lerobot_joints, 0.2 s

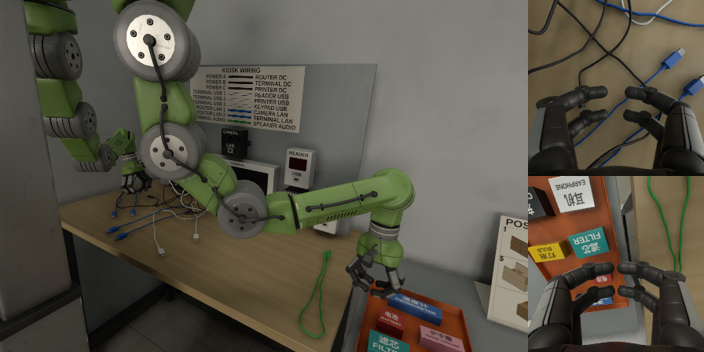R joints 57 6 29 70 134 131 -4, 339 -573 923, 5 -1 -100, 17 99 0, 3, tips 19 -9 131, 18 10 130, -18 9 131, -18 -9 130. L joints 39 22 6 72 140 141 96, 458 428 898, 2 -30 -95, -99 -11 1, 21, tips 18 18 131, 18 -19 130, -18 -18 131, -18 18 131. Torso joints 823. Base. Camera -247 -581 1336, 85 46 -28, 49 -87 6
{"right_j1.pos": 56.8, "right_j2.pos": 6.1, "right_j3.pos": 29.2, "right_j4.pos": 70.5, "right_j5.pos": 134.5, "right_j6.pos": 131.1, "right_j7.pos": -4.1, "right_grip.pos": 2, "right_thumb_x.pos": 18.7, "right_thumb_y.pos": -9.3, "right_thumb_z.pos": 130.7, "right_index_x.pos": 18.4, "right_index_y.pos": 9.7, "right_index_z.pos": 130.1, "right_middle_x.pos": -18.4, "right_middle_y.pos": 9.5, "right_middle_z.pos": 130.6, "right_ring_x.pos": -18.4, "right_ring_y.pos": -9.4, "right_ring_z.pos": 130.5, "left_j1.pos": 39.5, "left_j2.pos": 21.6, "left_j3.pos": 6.4, "left_j4.pos": 72.0, "left_j5.pos": 140.5, "left_j6.pos": 140.8, "left_j7.pos": 95.9, "left_grip.pos": 16, "left_thumb_x.pos": 18.4, "left_thumb_y.pos": 18.2, "left_thumb_z.pos": 130.6, "left_index_x.pos": 18.4, "left_index_y.pos": -18.5, "left_index_z.pos": 130.4, "left_middle_x.pos": -18.4, "left_middle_y.pos": -18.4, "left_middle_z.pos": 130.6, "left_ring_x.pos": -18.4, "left_ring_y.pos": 18.3, "left_ring_z.pos": 130.6, "t1.pos": 823.2, "forward.pos": 0.0, "left.pos": 0.0, "turn_left.pos": 0.0}

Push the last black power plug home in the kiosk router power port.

{"right_j1.pos": 56.8, "right_j2.pos": 6.1, "right_j3.pos": 29.3, "right_j4.pos": 70.5, "right_j5.pos": 134.4, "right_j6.pos": 131.2, "right_j7.pos": -4.2, "right_grip.pos": 2, "right_thumb_x.pos": 18.7, "right_thumb_y.pos": -9.6, "right_thumb_z.pos": 130.4, "right_index_x.pos": 18.4, "right_index_y.pos": 9.9, "right_index_z.pos": 130.3, "right_middle_x.pos": -18.4, "right_middle_y.pos": 9.0, "right_middle_z.pos": 130.3, "right_ring_x.pos": -18.4, "right_ring_y.pos": -9.7, "right_ring_z.pos": 130.3, "left_j1.pos": 37.8, "left_j2.pos": 27.1, "left_j3.pos": 3.0, "left_j4.pos": 66.8, "left_j5.pos": 146.0, "left_j6.pos": 133.0, "left_j7.pos": 101.9, "left_grip.pos": 16, "left_thumb_x.pos": 18.4, "left_thumb_y.pos": 18.3, "left_thumb_z.pos": 130.7, "left_index_x.pos": 18.4, "left_index_y.pos": -18.7, "left_index_z.pos": 130.5, "left_middle_x.pos": -18.4, "left_middle_y.pos": -18.6, "left_middle_z.pos": 130.7, "left_ring_x.pos": -18.4, "left_ring_y.pos": 18.5, "left_ring_z.pos": 130.8, "t1.pos": 823.2, "forward.pos": 0.1, "left.pos": 0.0, "turn_left.pos": 0.0}
